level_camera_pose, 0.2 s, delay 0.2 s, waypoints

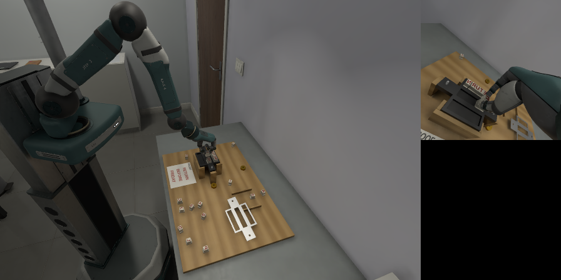R -8 625 725, 6 100 3, 98 -7 21, 6, tips 15 30 125, 16 59 126, 6 44 71. Base. Camera 773, 0 61 79, 100 -1 0
R498656431506600503598493521006t500500500i500500500m500500500 B500500500

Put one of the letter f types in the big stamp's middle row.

R497661435506600504597493523003t500503500i500499499 B500500501
